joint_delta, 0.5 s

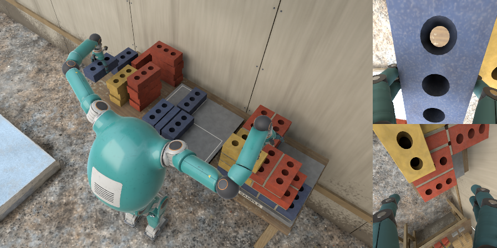R joints 101 134 -59 105 -78 97 -155, 309 -594 467, 26 -26 -93, 85 -39 35, 126, tips 0 -75 146, 12 74 147, -12 74 147. L joints 88 94 -77 64 -78 83 -107, 485 623 233, 1 6 -100, -13 -99 -7, 96, tips 0 61 146, 12 -52 147, -12 -52 147. Torso joints 435. Base. Camera -587 -616 1704, 53 28 -80, 51 -86 4

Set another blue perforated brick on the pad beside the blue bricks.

R499502493501500495497500 L571506513480479586493485t500461498i500531497m500532497 T501 B500500500
